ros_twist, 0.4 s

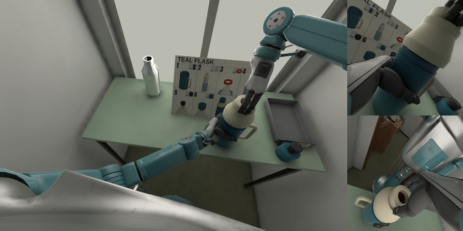R 487 -140 277, 0 1 -100, -97 24 1, 59, tips 15 10 125, 24 84 126, 6 84 126. L 479 -147 111, 22 -93 -30, -97 -23 -1, 96, tips 16 0 126, 21 -116 116, 5 -114 123. Camera 133 18 643, 55 14 -83, 25 -97 0

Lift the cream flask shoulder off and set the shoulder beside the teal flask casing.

right_twist: {linear: {x: 0.001, y: -0.001, z: 0.014}, angular: {x: 0.00, y: 0.00, z: 0.00}}
right_gripper: {position: 0.044}
right_thumb: {thumb_x: 0.006, thumb_y: 0.065, thumb_z: -0.032}
right_index: {index_x: -0.002, index_y: -0.034, index_z: -0.009}
right_middle: {middle_x: 0.000, middle_y: -0.033, middle_z: -0.012}
left_twist: {linear: {x: 0.000, y: 0.000, z: 0.000}, angular: {x: 0.00, y: 0.00, z: 0.00}}
left_gripper: {position: 0.085}
left_thumb: {thumb_x: 0.000, thumb_y: 0.000, thumb_z: 0.000}
left_index: {index_x: 0.000, index_y: 0.000, index_z: 0.000}
left_middle: {middle_x: 0.000, middle_y: 0.000, middle_z: 0.000}
